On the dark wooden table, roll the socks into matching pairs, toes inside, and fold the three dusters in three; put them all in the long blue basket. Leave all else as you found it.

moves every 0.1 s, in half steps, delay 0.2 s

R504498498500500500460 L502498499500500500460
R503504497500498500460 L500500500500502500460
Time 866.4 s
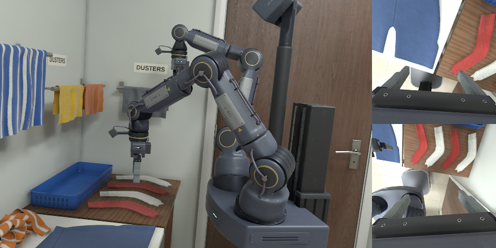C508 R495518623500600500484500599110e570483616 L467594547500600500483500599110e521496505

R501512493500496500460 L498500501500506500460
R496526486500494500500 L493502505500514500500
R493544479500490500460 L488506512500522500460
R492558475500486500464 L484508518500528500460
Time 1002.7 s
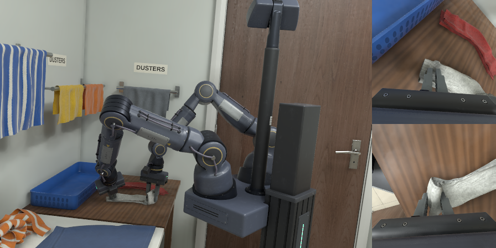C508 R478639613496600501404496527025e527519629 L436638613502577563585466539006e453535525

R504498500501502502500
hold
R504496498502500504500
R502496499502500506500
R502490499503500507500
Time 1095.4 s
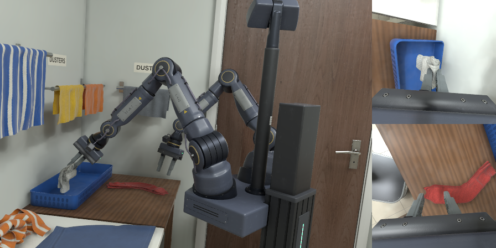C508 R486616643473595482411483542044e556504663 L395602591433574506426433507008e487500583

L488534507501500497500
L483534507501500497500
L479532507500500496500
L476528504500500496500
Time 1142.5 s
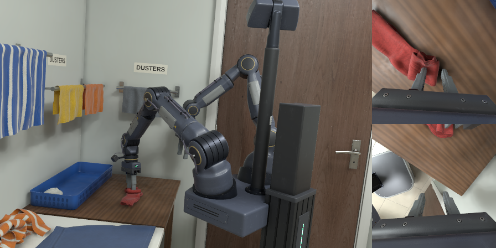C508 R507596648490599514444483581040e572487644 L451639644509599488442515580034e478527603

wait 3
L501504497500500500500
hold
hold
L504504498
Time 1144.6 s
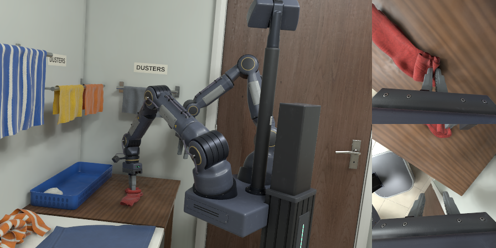C508 R507596648490599514444483581040e572487644 L453639641509599488442515580006e478525603

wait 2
L501496497503502503500
L502492495509502507500
L504484494516504513500
L503476492522504517500
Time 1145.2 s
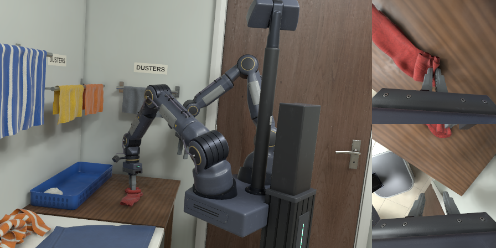C508 R507596648490599514444483581040e572487644 L453639641507599490442512581006e479523601

L504476494525506518500
L503480492525506518500
L505482491527506517500
L506480493527506517500
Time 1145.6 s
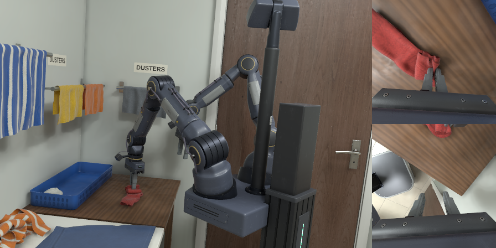C508 R507596648490599514444483581040e572487644 L453635640495600507445492583006e481513596

L506482493527508517500
L506482493524508516500
L504486490526508515500
L506486489528510514500
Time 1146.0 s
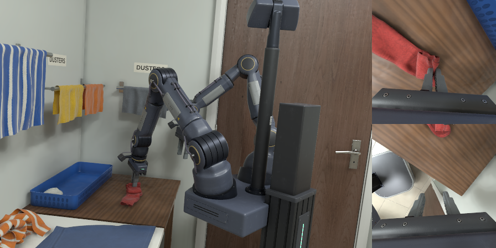C508 R507596648490599514444483581040e572487644 L454632638486596523450473582006e483508591

L506488489528510514500
L506486489526512515500
L507488486526514515500
L507490486527514512500
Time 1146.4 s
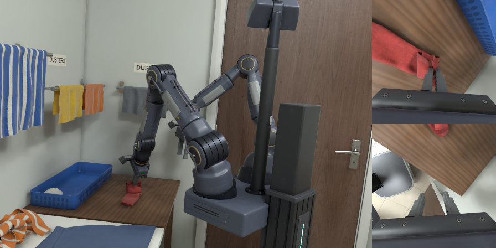C508 R507596648490599514444483581040e572487644 L455629636479588542459453578006e481505585

L506492484526514511500
L506494482524516509500e461520464
L505494487521514508500
L505496491516510506500
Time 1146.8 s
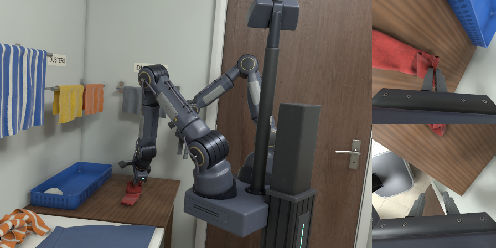C508 R507596648490599514444483581040e572487644 L456627633477576561474435571006e473507575

hold
L503498497503502501500
hold
hold
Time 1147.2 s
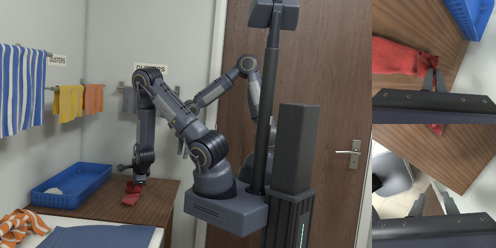C508 R507596648490599514444483581040e572487644 L456627632478571567478429567005e470509573

hold
hold
L503500501
hold
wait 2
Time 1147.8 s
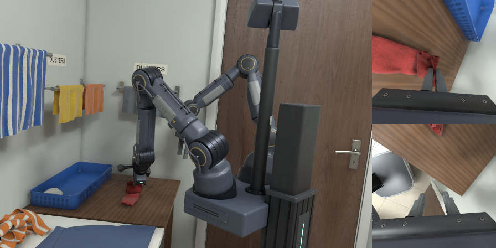C508 R507596648490599514444483581040e572487644 L457627632478571567478429567005e470509573

L502502504503500501500
L499506507505498502500
L498510510506498504500
L496510506508500503500
L501506497505508502500
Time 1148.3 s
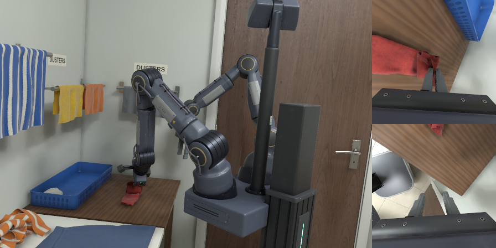C508 R507596648490599514444483581040e572487644 L456628633478570568478428566005e469511574

L504502485503514501500
L505500476500518500500
L504502474497520499500
L502502475497524499500
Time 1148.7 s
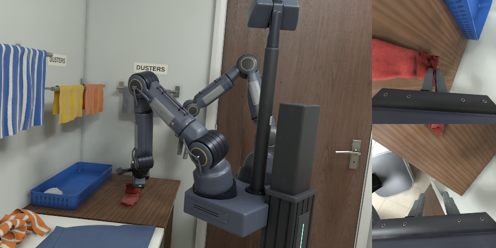C508 R507596648490599514444483581040e572487644 L456629632481567572483426565005e465514571

L501506476496524500500
L499508477494522501500
L499508477494520501500
L501510476493518499500
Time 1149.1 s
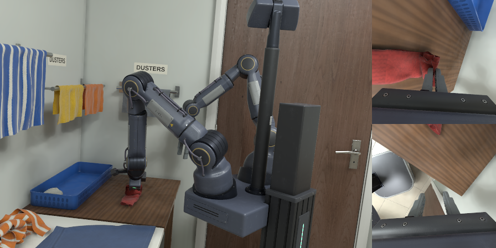C508 R507596648490599514444483581040e572487644 L456631626493569572493428569005e462515562

L501512476491516499500
L500510480492512501500
L502506484494510501500
L502504490
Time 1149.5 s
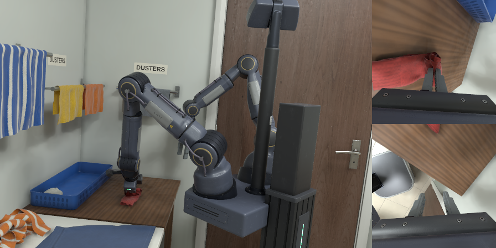C508 R507596648490599514444483581040e572487644 L456633622501572569501431572005e461516558

L500500496498502501500
hold
hold
hold
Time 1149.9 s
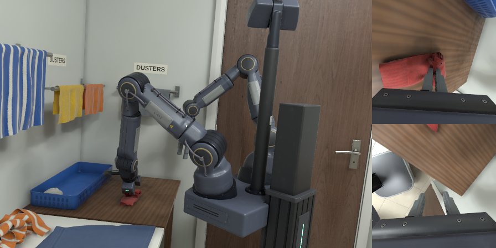C508 R507596648490599514444483581040e572487644 L455634620503574567504433574005e460516558

hold
L504498500
L505498502
hold
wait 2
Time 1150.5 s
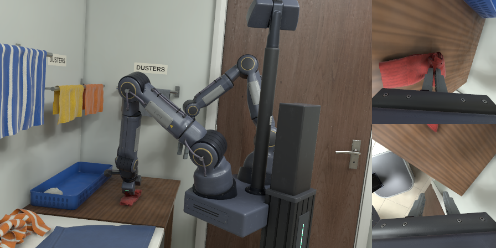C508 R507596648490599514444483581040e572487644 L456633620503574567504433574005e461515558

hold
L502502495495494509533
L502508488490486517500
L504508485483482522500
L502506484478484525500
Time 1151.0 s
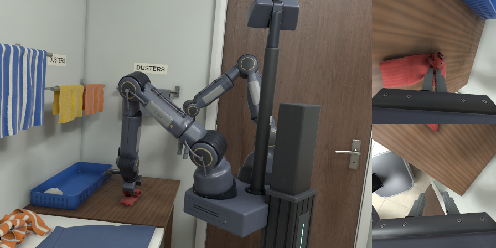C508 R507596648490599514444483581040e572487644 L456634619496576565504436576005e462514559

L500500485472488521500
L498494486467492514500
L498484490463498505500
L500474496464502498500
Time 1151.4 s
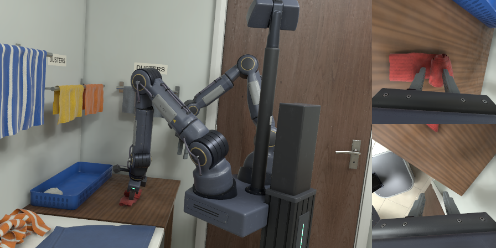C508 R507596648490599514444483581040e572487644 L456635616480585548505452587038e473508575

L502466504464502492500
L502466510465502489500
L500474515472500490500
L500482520480496493500
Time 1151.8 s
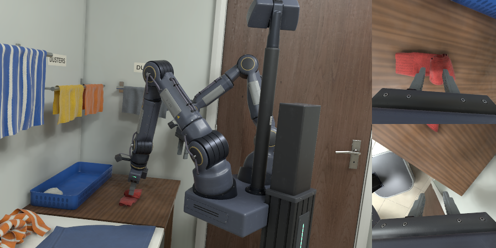C508 R507596648490599514444483581040e572487644 L456629617484595526505475597038e479501575

L501488528482490493500
L502488536479486492500
L502490540478486490500
L503498538479484487500
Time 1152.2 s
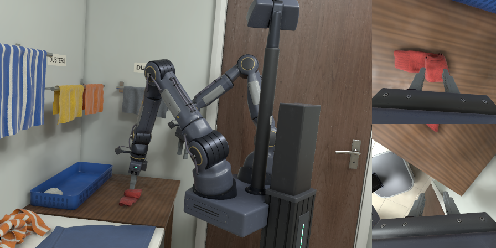C508 R507596648490599514444483581040e572487644 L455626622489599511498489599038e481502578

L503506533481482486500
L504510529481482486500
L504510524485486489500
L503508518488490492500
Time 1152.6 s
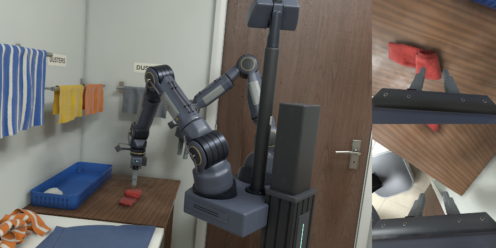C508 R507596648490599514444483581040e572487644 L456627629497600497487502599038e480506585

L504504509494494496500
hold
hold
hold
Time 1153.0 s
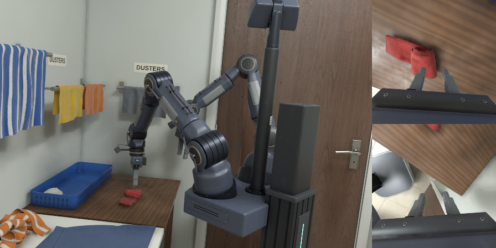C508 R507596648490599514444483581040e572487644 L456628632502599490481511598038e479512591

hold
hold
L498498496
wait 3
L501504497500494500500
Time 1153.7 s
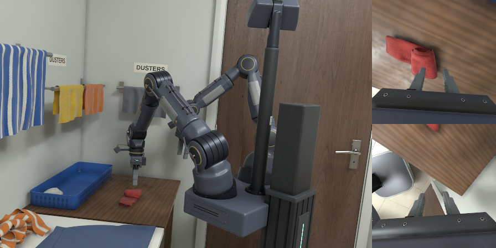C508 R507596648490599514444483581040e572487644 L456628632502599490481510598038e479512591

L501508493497488499500
L499512487495480498500
L498514486495478498500
L499520487496480500500
L502524490497486499500
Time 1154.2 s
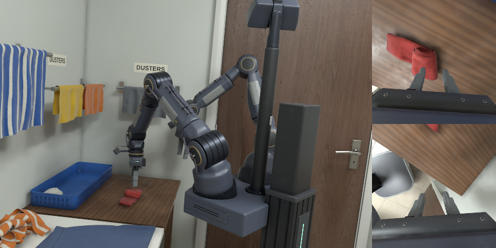C508 R507596648490599514444483581040e572487644 L455630631504599488472513595038e478513592

L502526495497494499500
L501526497
L502522499498500501500
L502516499
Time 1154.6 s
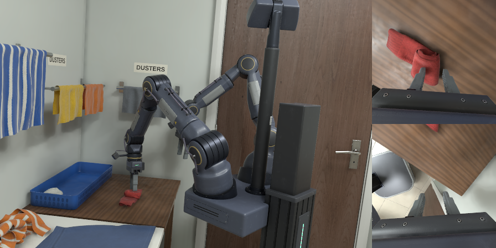C508 R507596648490599514444483581040e572487644 L455635629506599486464515592038e477517594

L502510499
hold
hold
hold
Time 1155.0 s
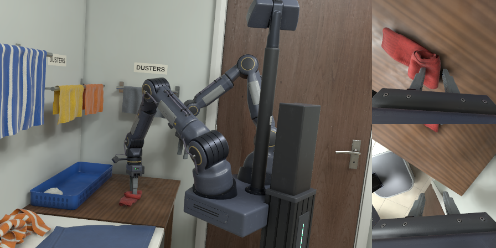C508 R507596648490599514444483581040e572487644 L455638629506599485464516592038e477519596

hold
L501502497
hold
L501504497
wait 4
L504504498
hold
hold
hold
L502504495500500500462
L505504491
L507502486
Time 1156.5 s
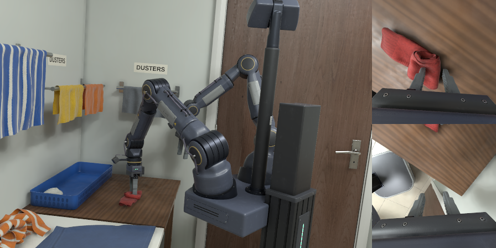C508 R507596648490599514444483581040e572487644 L455639629506599485464516592038e476519596

L507502482
L507502482
L505504487
L505504491
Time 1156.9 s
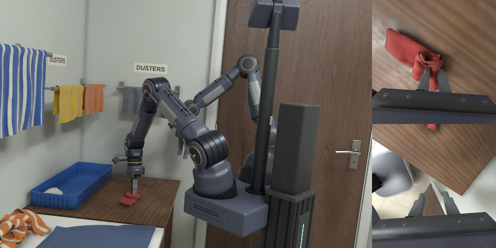C508 R507596648490599514444483581040e572487644 L456638626506599485464516592008e477517595

hold
L504502494
hold
L504504494
hold
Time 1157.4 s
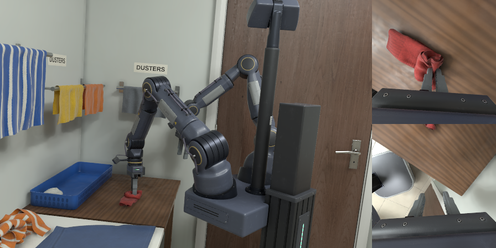C508 R507596648490599514444483581040e572487644 L457638626506599485464516592007e477517594

hold
L503504497
hold
L501498497503502501500
L502494495510504502500
L502490490518506506500
L503484488525508509500
L502478490529508507500
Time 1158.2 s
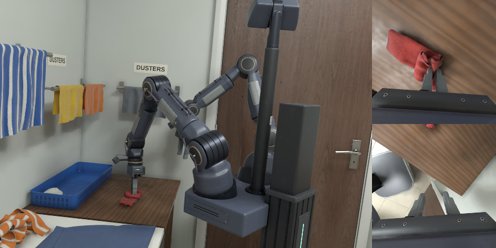C508 R507596648490599514444483581040e572487644 L457637625504599490466511593007e477514591

L501478491532510504500
L499482492532512504500
L499482492532514504500
L501482491531514502500
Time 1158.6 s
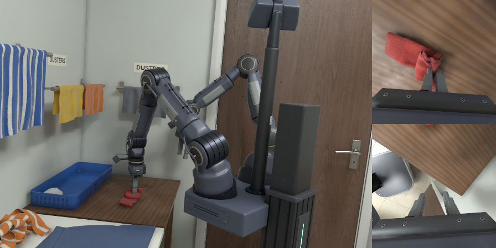C508 R507596648490599514444483581040e572487644 L457634623500599510472490595007e474508579

L500484489531514502500
L501488487533514501500
L501488487532514499500
L499490483532514497500
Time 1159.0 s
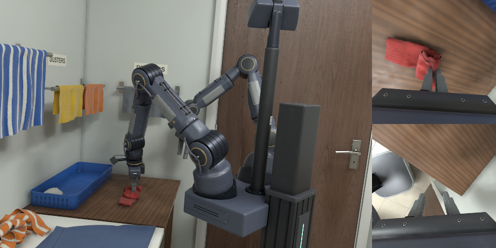C508 R507596648490599514444483581040e572487644 L456631622500596529480472594007e469507567

L497490484530516498500
L498492481530516498500
L500494478528520499500
L500496478525520498500
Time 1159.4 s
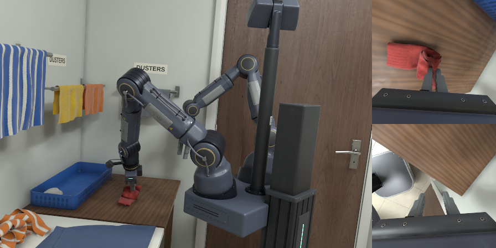C508 R507596648490599514444483581040e572487644 L456629619505587548489452587007e460514545

L498496481519516498500
L499496487513510501500
hold
hold
